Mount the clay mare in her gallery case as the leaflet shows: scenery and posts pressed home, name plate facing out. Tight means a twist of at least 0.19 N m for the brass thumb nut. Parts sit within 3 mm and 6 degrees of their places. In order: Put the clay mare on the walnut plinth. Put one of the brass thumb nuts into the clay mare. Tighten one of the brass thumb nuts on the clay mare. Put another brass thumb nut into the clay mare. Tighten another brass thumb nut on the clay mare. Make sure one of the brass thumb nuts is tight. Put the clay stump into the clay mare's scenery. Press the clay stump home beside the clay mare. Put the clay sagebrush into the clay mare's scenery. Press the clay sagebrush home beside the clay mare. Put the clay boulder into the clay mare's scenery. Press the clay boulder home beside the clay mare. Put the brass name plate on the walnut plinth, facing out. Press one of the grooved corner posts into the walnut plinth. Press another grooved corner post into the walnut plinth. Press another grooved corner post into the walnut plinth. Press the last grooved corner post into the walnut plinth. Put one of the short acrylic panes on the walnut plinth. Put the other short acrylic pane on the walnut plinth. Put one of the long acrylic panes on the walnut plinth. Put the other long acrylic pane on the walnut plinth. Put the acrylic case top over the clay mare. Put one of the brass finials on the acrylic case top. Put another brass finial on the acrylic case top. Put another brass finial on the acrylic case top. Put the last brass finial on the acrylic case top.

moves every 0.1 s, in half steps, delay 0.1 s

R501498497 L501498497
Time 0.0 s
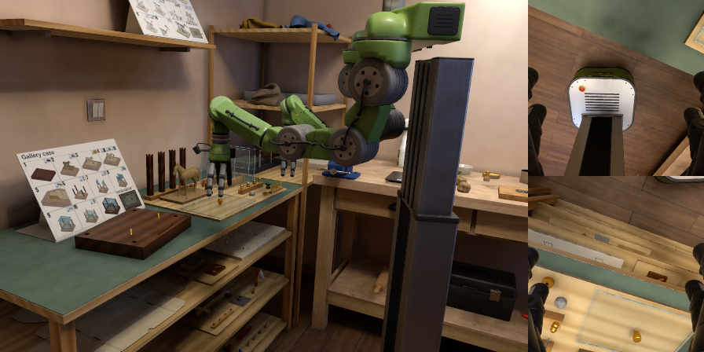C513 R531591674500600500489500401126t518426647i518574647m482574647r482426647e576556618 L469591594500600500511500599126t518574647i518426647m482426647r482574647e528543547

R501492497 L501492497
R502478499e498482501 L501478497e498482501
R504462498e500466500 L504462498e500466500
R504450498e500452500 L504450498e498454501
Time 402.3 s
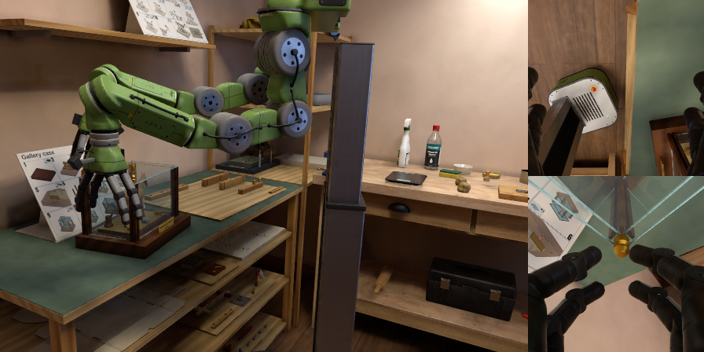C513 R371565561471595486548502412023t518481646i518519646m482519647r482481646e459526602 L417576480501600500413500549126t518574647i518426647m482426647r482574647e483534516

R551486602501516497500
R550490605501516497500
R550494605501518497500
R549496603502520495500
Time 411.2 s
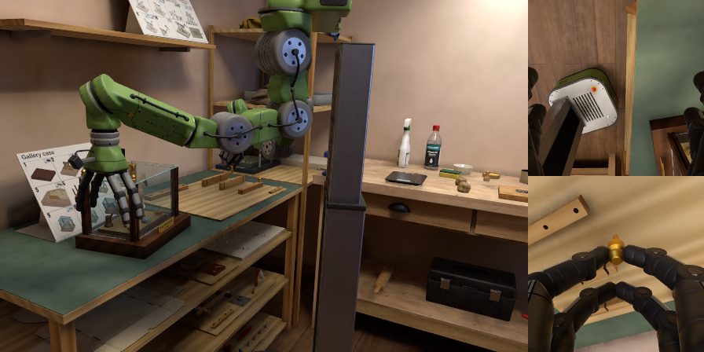C513 R466595710487598517420500439008t518489646i518513646m482505646r482494645e517562642 L417576480501600500413500549126t518574647i518426647m482426647r482574647e482534516

R434456417498470501500
R432456418498468501500
R432454418498466501500
R433452419498464501500
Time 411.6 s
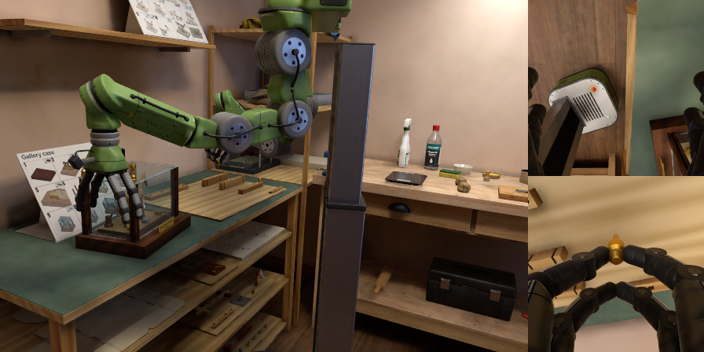C513 R453586692484598514435500424008t518489646i518513646m482505646r482494645e515559639 L417576480501600500413500549126t518574647i518426647m482426647r482574647e482534516

R435452419498464501500
R437452418498466501500
R440452416498466501500
R443452412498464501500
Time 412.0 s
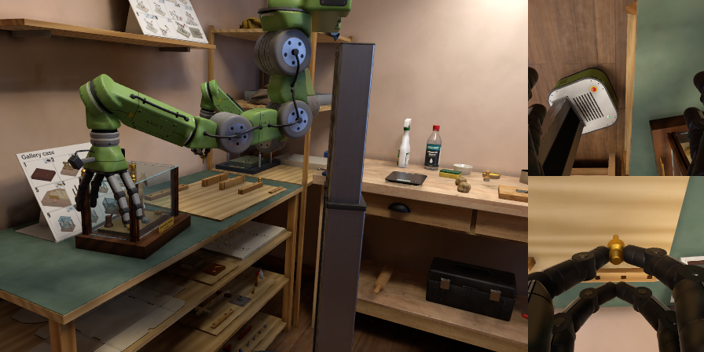C513 R437575673481598509458500409008t518489646i518513646m482505646r482494645e508553638 L417576480501600500413500549126t518574647i518426647m482426647r482574647e482534516

R451458406498466501500
R460464402498468501500
R472470395498470501500
R479476390498472501500
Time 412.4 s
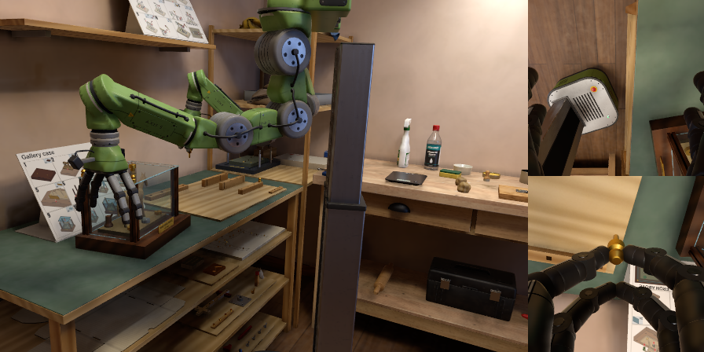C513 R428568655480598505478500402008t518489646i518513646m482505646r482494645e504548636 L417576480501600500413500549126t518574647i518426647m482426647r482574647e482534516

R487484388500474500500
R489488389500478500500
R492490390498486501500
R494494394498492501500
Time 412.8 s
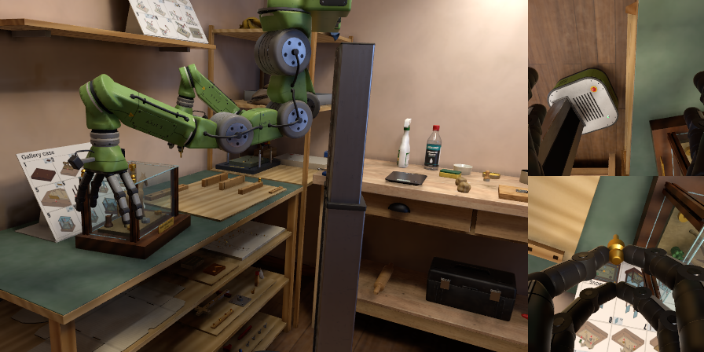C513 R424564629480598501498501400008t518489646i518513646m482505646r482494645e502544630 L417576480501600500413500549126t518574647i518426647m482426647r482574647e482534516

R497496410
R500500428
R501500453
R502502472
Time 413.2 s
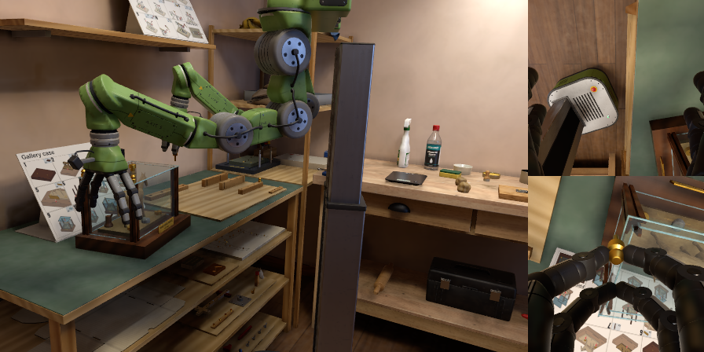C513 R424564612480598501500501400008t518489646i518513646m482505646r482494645e500544626 L417576480501600500413500549126t518574647i518426647m482426647r482574647e482534516

R504500489
hold
R503498501
R503500501498500501500
